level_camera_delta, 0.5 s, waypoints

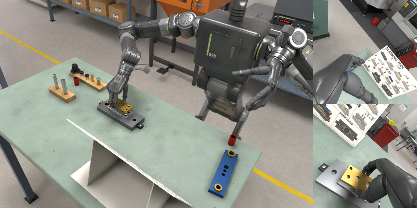R -136 732 896, -1 100 -1, -57 -1 -82, 44, tips 15 17 125, 24 76 126, 7 76 125, -10 43 56, -22 42 51. L 291 446 636, -88 47 -4, -25 -40 88, 96, tips 15 12 123, 21 -106 124, 4 -106 125, -13 -107 122, -28 -104 102. Base. Camera 816, 3 63 77, 100 -5 0

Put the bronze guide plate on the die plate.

R498511507501505500485t505537488i497480496m499482495r500500501l501499501 L500500500500500500500 B500500500
